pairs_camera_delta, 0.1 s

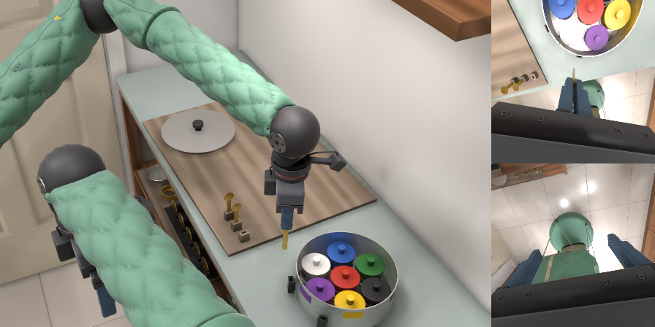R -229 179 905, -1 77 63, 45 57 -69, 110. L 77 108 1109, -1 77 64, -4 64 -77, 4. Base. Camera 975, 1 -77 -63

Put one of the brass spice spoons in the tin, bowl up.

R: position x=+0 y=+0 z=+0 rotation rx=+0.0 ry=+0.0 rz=+0.0 | L: position x=+24 y=+22 z=-28 rotation rx=+0.0 ry=+7.2 rz=+5.4 grip=-4 | base forward=+0 left=+0 turn_left=+0.0
